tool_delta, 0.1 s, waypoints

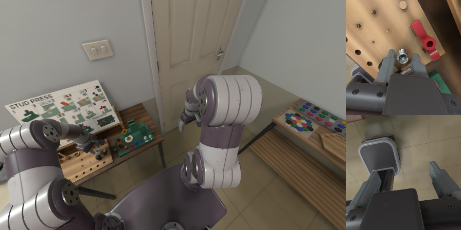R 92 544 369, 0 100 0, 86 0 52, 94. L -487 689 292, -14 99 4, 25 0 97, 32. Base. Camera 740, 0 77 64, 100 0 0

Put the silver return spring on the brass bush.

R500500500500500500500 L499500503500499501500 B500499500
